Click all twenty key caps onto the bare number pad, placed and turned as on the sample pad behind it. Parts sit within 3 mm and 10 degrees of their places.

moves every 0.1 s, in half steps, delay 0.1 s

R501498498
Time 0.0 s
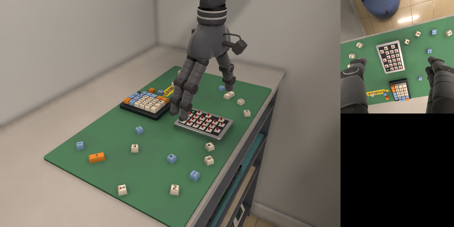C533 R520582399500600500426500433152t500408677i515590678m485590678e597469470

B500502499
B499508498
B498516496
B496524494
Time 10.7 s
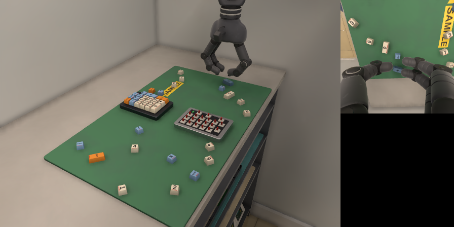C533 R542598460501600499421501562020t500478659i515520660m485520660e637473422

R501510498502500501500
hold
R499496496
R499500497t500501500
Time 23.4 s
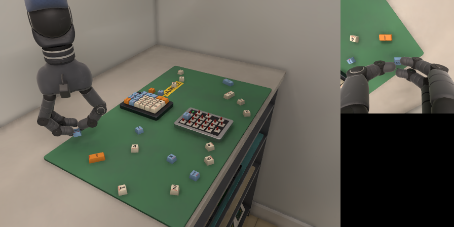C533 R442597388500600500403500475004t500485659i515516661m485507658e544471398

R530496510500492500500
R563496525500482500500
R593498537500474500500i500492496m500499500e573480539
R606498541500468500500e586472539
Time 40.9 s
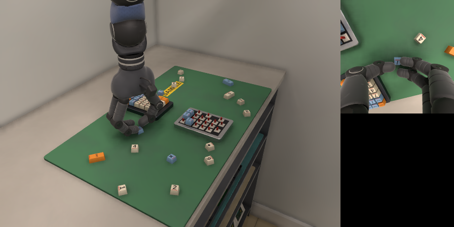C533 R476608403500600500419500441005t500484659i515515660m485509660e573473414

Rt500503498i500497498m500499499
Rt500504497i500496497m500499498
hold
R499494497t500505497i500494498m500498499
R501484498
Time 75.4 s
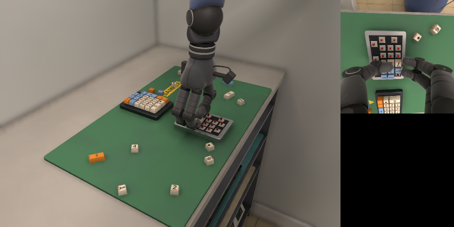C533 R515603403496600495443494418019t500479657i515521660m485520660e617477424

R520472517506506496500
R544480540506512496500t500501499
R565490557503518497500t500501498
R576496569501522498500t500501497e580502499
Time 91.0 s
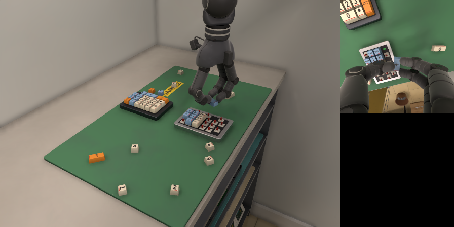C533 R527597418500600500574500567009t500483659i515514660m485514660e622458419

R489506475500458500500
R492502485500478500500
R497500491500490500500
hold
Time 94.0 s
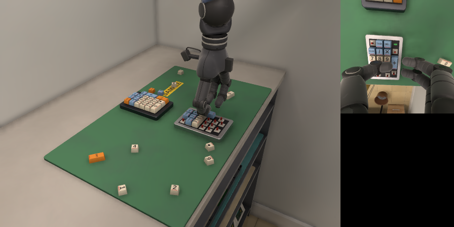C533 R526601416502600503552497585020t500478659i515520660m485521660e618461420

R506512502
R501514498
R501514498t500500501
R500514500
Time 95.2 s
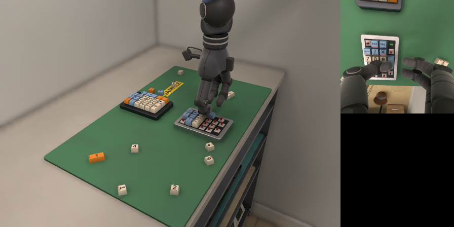C533 R526600417501600502554498584021t500477661i515520660m485521660e619460420

R428490445497540501500t500501498e442516502
R414494436498548499500t500501497e422518500
R410496434500552500500e415522497
R410496434500552500500t500500499e415524495
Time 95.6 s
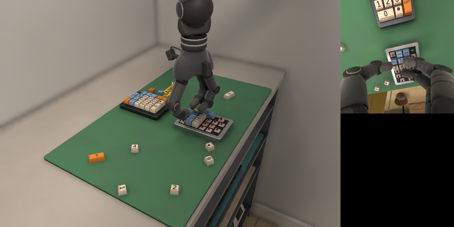C533 R507599403501600500581500559020t500478659i515520660m485521660e602463419

R411498433500550500500e414526493
R410498434502550501500e411524488
R410498434501550503500e415526484
R416500436499548502500e420526482
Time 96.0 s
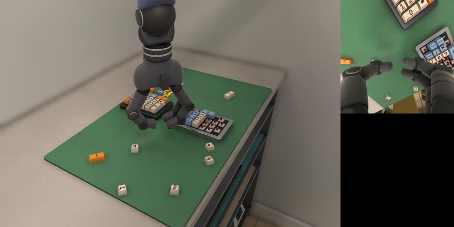C533 R487599389500600500597500523020t500478658i515520660m485521660e582468416

R435508449500538500500e435532487
R452514465500526500500e453530491
R478510482499514502500
R494502492
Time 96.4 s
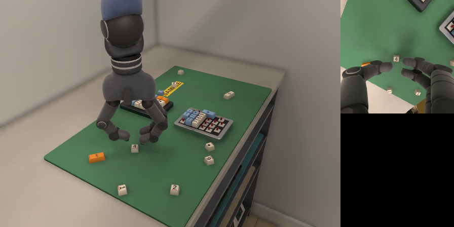C533 R477601381501600499600499503020t500478658i515520660m485521660e572472413

hold
hold
R499518497
R497536497t500502499i500498499m500498499
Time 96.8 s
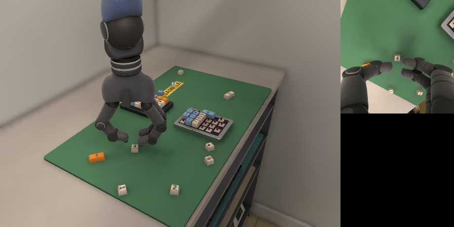C533 R477601381499600499600501502020t500478658i515520660m485521660e571472413

R499532497t500502500i500498500m500498500
R501518498t500501500i500499500
R501506496t500503499i500498499m500498499
Rt500501500i500499500m500499500
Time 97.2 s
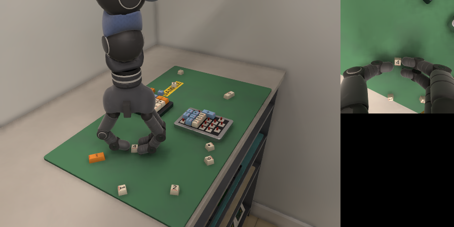C533 R477608381500600499600500502017t500480658i515519660m485519660e570477414

hold
R499498497t500502501i500497501m500497501
Rt500504501i500496501m500495501
Ri500495500m500495500
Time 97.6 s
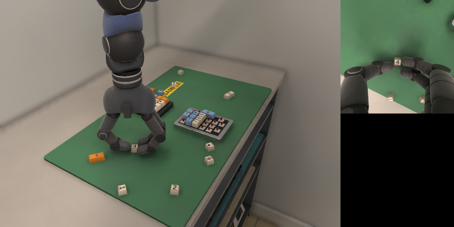C533 R477608381500600499600500502013t500482658i515517660m485517660e570477414

Rt500504500i500495500m500495500
Rt500499500i500499500m500494500
Rm500495500
Rt500500499i500498499m500500499
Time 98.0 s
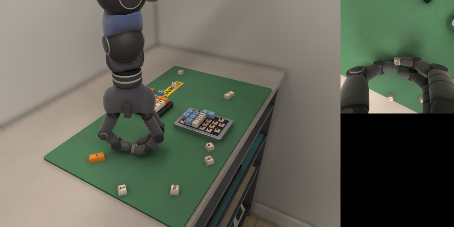C533 R477608381500600499600501502007t500484659i515515661m485510661e570477414

Rt500503499i500497499m500500499
Rt500505498i500495498m500499499
Rt500506497i500494497m500497498
hold
R501490498m500498499
R501476498
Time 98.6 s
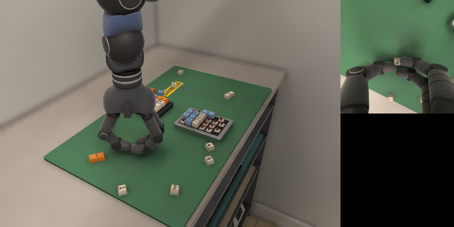C533 R477608381500600499600500502005t500484659i515515661m485507658e570477414

R499452497
R499440497
R499458497
R499484497501500498500
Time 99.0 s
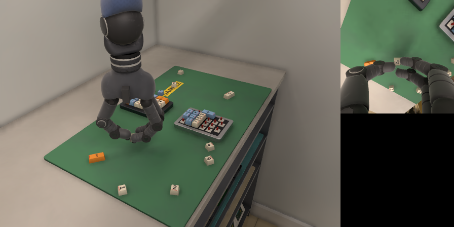C533 R477598381499600500600501502004t500484659i515515661m485507658e572472414

hold
hold
hold
hold
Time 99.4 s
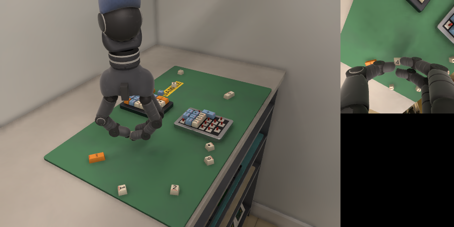C533 R477597381500600500600500502004t500484659i515515661m485507658e572471413

R530498510500480500500e525488506
R566498524500460500500
R594496535500446500500
R606496541500436500500
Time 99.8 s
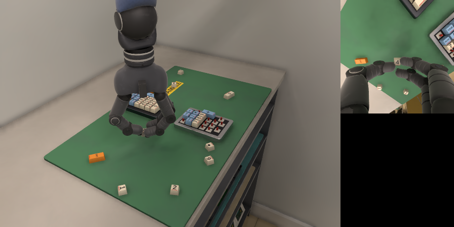C533 R486598385500600500598500522004t500484659i515515661m485507658e578468415

R610496543500432500500
R606498541500434500500e603478513
R594504535500440500500e588482508
R577508529501450498500
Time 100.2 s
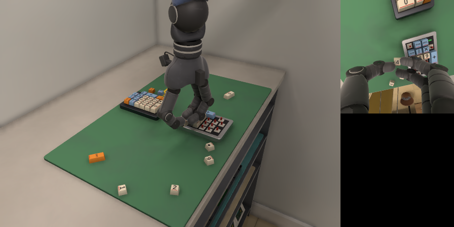C533 R510598395499600500574501567004t500484659i515515661m485507658e601462419

R553508519499466497500
R528504509499482497500
R512500502501492498500
R503498499
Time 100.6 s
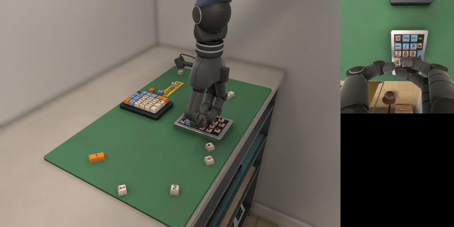C533 R520600399500600499557501582004t500484659i515515661m485507658e613461420

R501496498
hold
hold
R499502497500502500500
R499508497
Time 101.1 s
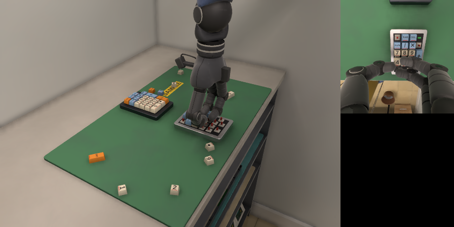C533 R521599399500600500557500582004t500484659i515515661m485507658e613461420

R499508497500502500500
R499506497
R499506497
R501504498t500504498i500495497
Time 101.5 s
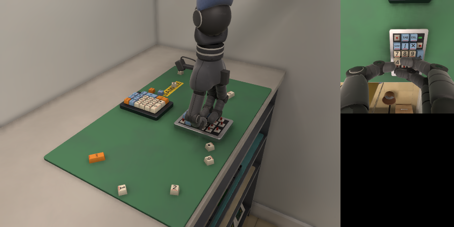C533 R521601399500600499558500581004t500484659i515515661m485507658e613463420

Rt500501499i500498499
R499498496t500499500i500501500m500501500
Rt500497500i500502500m500502500
R499498497t500496500i500504500m500504500
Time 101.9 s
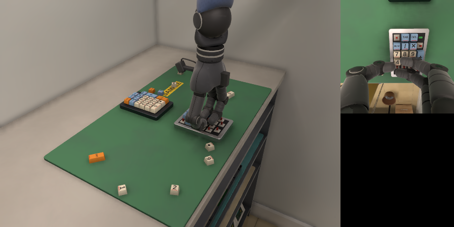C533 R521602399500600499558500581005t500484659i515515661m485507658e613463420

Rt500496500m500510501
Rt500498500
Ri500501499m500507502
hold
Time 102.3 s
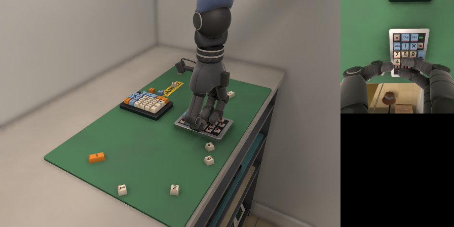C533 R521602399500600499558500581014t500480659i515518661m485515659e613463421

Rm500502501
R499496497t500498500i500502500m500503500
R499490497
R499484497
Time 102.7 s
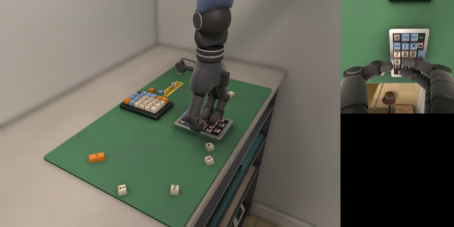C533 R521602399500600499558500581018t500479659i515520660m485519660e613463420

hold
R501494496
hold
hold
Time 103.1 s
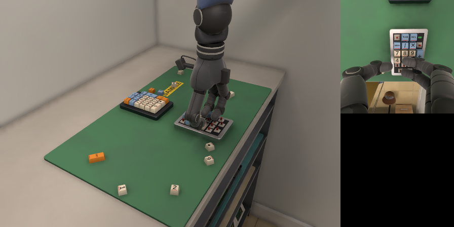C533 R521600399500600499558500581020t500478659i515520660m485520660e613462420

R503498516508500496500
R505502531513500492500
R501506521
R501512504
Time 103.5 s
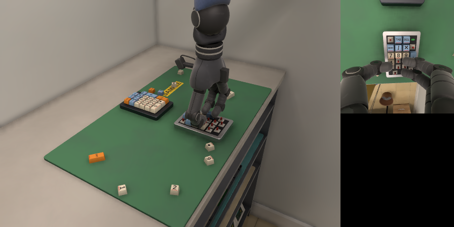C533 R522601404503600505558494581020t500478659i515521660m485520660e610461420

R501514496
R501514496e489508501
R501514498e489508501
hold
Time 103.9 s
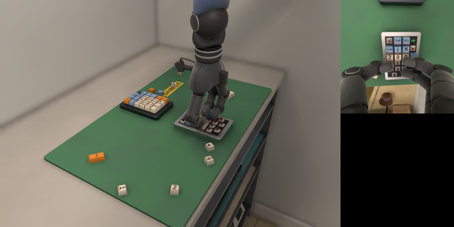C533 R521603404503600505558494581019t500479656i515521660m485520660e609462420

Rt500499503
R503510499
Rt500498504
R503502499
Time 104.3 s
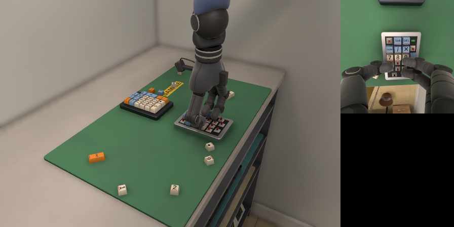C533 R521603404503600505558494581019t500479657i515521660m485520660e610462420

R503482499497500501500t500498505
R501470511494506504500t500498504
R493472542494524504500t500500501
R485482577495542503500t500501498
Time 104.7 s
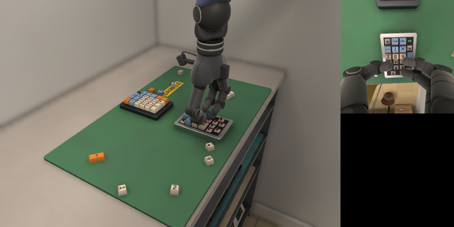C533 R522599407501600502562498579022t500477661i515521660m485520660e614461420

R479494603497554501500
R478498617500562500500t500501498e496526507
R478498623502566501500e485526506
R478496623502566501500e479528506
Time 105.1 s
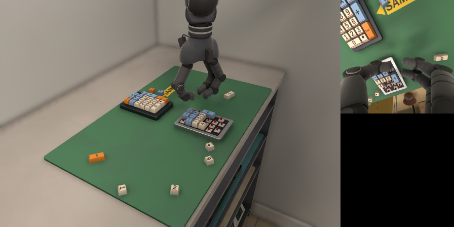C533 R517598430500600499589500545020t500478659i515521660m485520660e615465421

R477496621502566501500
R477498621503566499500
R476498623503566499500
R477500621504564499500
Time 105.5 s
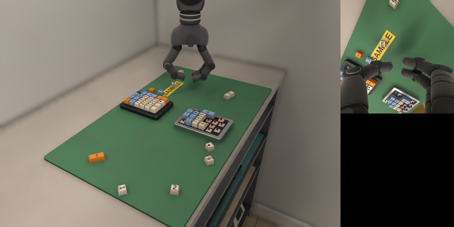C533 R512598458500600498600500496020t500478659i515521660m485520660e609471422

R478498623504566499500
R480502611504560499500
R483510585504546499500
R488514551504530499500
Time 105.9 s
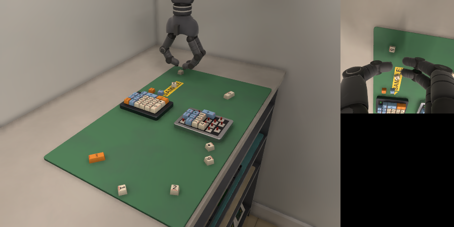C533 R508599484500600498587499451020t500478659i515521660m485520660e595481422

R495506522
hold
R499496496
hold
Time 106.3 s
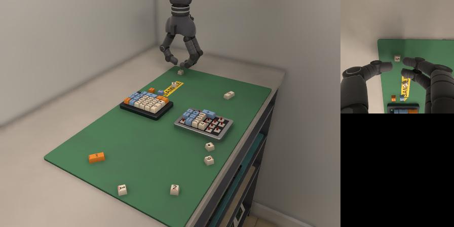C533 R507600489500600500583500444020t500478659i515521660m485520660e589485421

hold
hold
R499498497
hold
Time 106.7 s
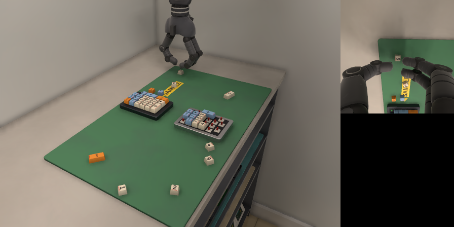C533 R506601489500600500583500444020t500478659i515521660m485520660e589485421

R499498496
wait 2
R499516496t500502500i500498500m500498500
R502532494t500501499i500498499m500499500
R501530496t500502500i500498500m500499500
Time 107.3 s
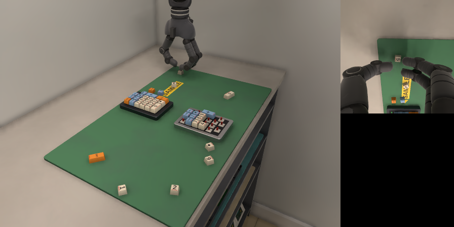C533 R506604489500600500583500444018t500479659i515520660m485520660e589486421

R501514498t500501499i500499499
R499504496t500499500i500500501
Rt500500501i500499500
hold
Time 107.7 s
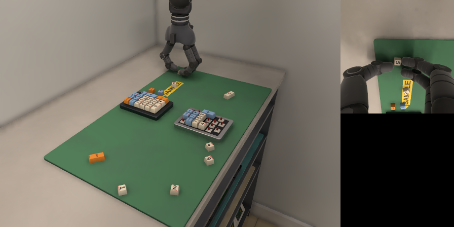C533 R507608489500600500583500444017t500479658i515519660m485519660e589489422

Rt500504500i500496500m500496500
Rt500505500i500495500m500495500
Rt500505500i500495500
Rt500504500i500495500m500495500
Rt500499500i500499500m500495501
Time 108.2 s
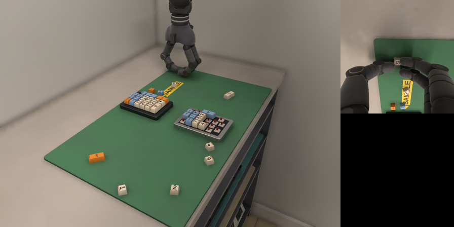C533 R507608489500600500583500444009t500484659i515515660m485515660e589489422

Rm500495500
Ri500500499m500495500
Rt500502499i500498499m500500499
Rt500504498i500497499m500499499
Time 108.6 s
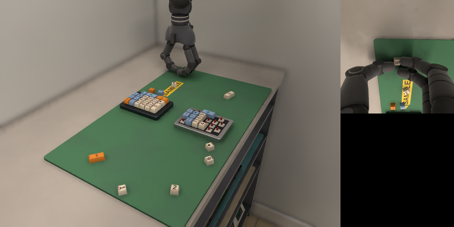C533 R507608489500600500583500444006t500483659i515514660m485509660e589489422

Rt500506497i500495498m500498498
hold
R499488496i500494497
R499474496
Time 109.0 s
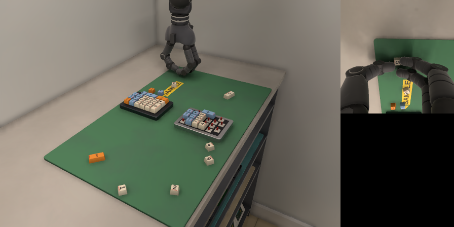C533 R507607489500600500583500444005t500484659i515515661m485508659e589489422

R501452498i500493497e491476495
R501438498
R499454496
hold
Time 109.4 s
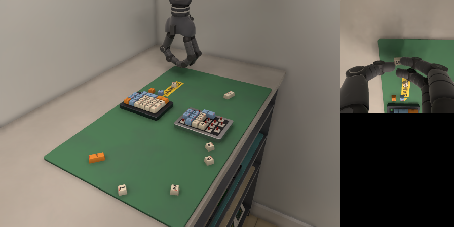C533 R507599489500600500583501444005t500484659i515515661m485507658e590483421

hold
hold
R504498476500524500500
R509496453500550500500
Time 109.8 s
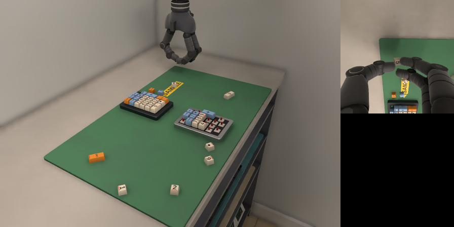C533 R507597489500600500583500444005t500484659i515515661m485507658e590482421

R512496437500566500500
R513496428498574499500
R511498428498576499500
R512500426498578499500e544524508
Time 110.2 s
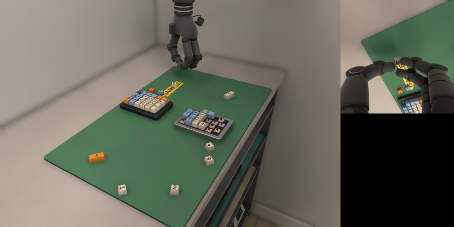C533 R509597476500600500548500412005t500484659i515515661m485507658e602484424

R514500427498578499500e538520506
R514498427498578499500
R514496427498580499500
R512496430498576499500
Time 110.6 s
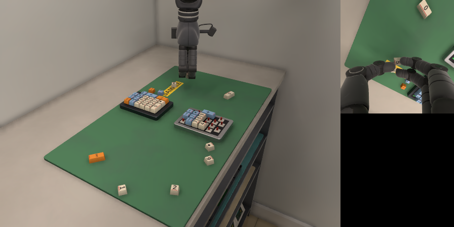C533 R512598460499600501490501401005t500484659i515515661m485507658e613488425

R510498432498574499500
R510498432498574499500t500505498i500492496e518520502
R512498432498572499500e517490499
R512498430498572499500e515482499
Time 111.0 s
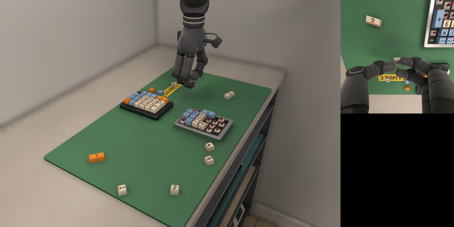C533 R515598446500600501437500423005t500484659i515515661m485507658e619492426

R512496432498572499500e511492499
R511496434498572499500e509486499
R512498432498572499500e511492499
R512496432498572499500e511492499
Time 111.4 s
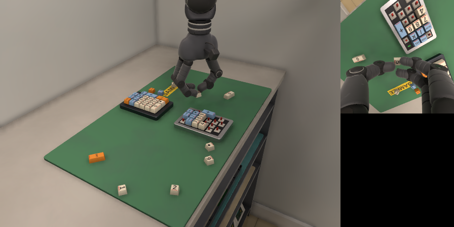C533 R518598429500600501403500474004t500484659i515515661m485507658e623487425

R512496432498572499500e507482498
R512496432498570499500e504494499
R509500434498568499500e504492499
R509508440498566499500e491462495
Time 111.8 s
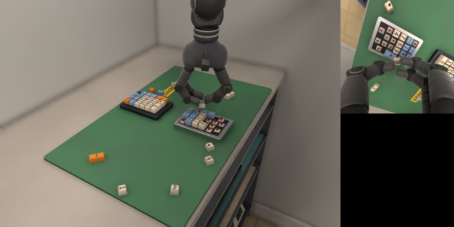C533 R521597416500600501402500522004t500484659i515515661m485507658e624485425

R507508452498552499500e492450493
R504502470500532500500e497466495
R504502482500516500500e501488498
R500498494497506501500e504496499
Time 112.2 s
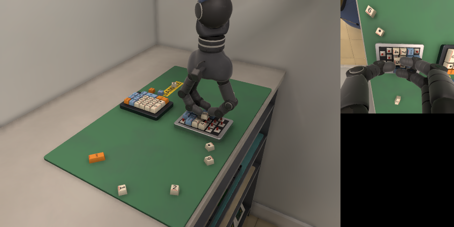C533 R523600406500600501419500559004t500484659i515515661m485507658e621476424

Re504506501
R501498498
hold
R499498496
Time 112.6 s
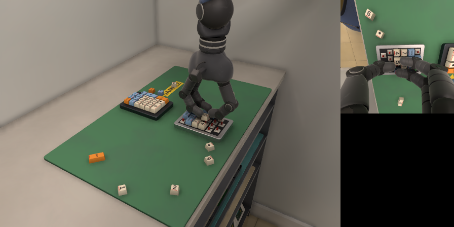C533 R523600406500600499420500560004t500484659i515515661m485507658e622476424

R499502496500496500500
R501508496
R501508498
R499506497
